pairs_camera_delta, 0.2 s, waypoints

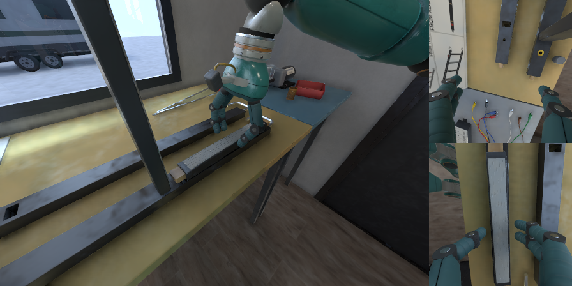R 37 -22 321, -14 78 61, -66 -53 53, 48, tips 0 -33 145, 12 32 147, -12 32 147. L -572 165 -54, -18 67 72, 69 61 -39, 126, tips 0 75 145, 12 -74 147, -12 -74 147. Base. Head -40 40. Camera 253, 0 -77 -64

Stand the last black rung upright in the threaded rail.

R: position x=+1 y=+17 z=+14 rotation rx=+0.1 ry=-0.2 rz=+0.3 grip=+1 thumb thumb_x=+0 thumb_y=+0 thumb_z=+0 index index_x=+0 index_y=+0 index_z=+0 middle middle_x=+0 middle_y=+0 middle_z=+0 | L: position x=+0 y=+0 z=-1 index index_x=+0 index_y=+0 index_z=+0 middle middle_x=+0 middle_y=+0 middle_z=+0 | base forward=+0 left=+0 turn_left=+0.0 | head pan=+0.4 tilt=+0.2
